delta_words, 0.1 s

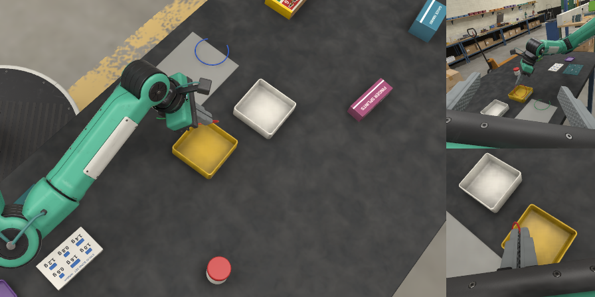R 74 1126 576, 60 80 8, 13 0 -99, 2. L 4 888 991, 2 7 -100, -92 39 1, 110. Camera 1235, 9 91 41, 100 -10 0

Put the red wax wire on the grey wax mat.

R left 3 up 21 away 6 tipaway 0 open 2 L right 0
